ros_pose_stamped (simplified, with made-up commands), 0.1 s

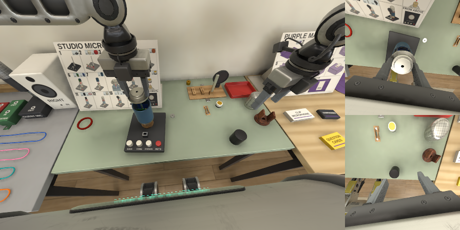R 330 -340 192, 0 0 -100, 26 -97 0, 76. L 391 76 218, 0 0 -100, -11 -99 0, 51. Base. Head -6 55. Camera 112 -8 476, 57 -6 -82, -11 -99 0
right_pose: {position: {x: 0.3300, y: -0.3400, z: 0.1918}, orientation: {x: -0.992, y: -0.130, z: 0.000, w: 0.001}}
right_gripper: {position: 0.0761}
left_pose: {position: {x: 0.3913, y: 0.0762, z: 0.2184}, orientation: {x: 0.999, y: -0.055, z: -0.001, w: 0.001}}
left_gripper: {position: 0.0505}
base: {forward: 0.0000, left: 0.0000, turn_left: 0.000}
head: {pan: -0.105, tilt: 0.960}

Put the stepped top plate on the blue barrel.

right_pose: {position: {x: 0.3297, y: -0.3402, z: 0.1918}, orientation: {x: -0.992, y: -0.130, z: 0.001, w: 0.001}}
left_pose: {position: {x: 0.3918, y: 0.0761, z: 0.2164}, orientation: {x: 0.999, y: -0.055, z: 0.000, w: 0.001}}
left_gripper: {position: 0.0405}
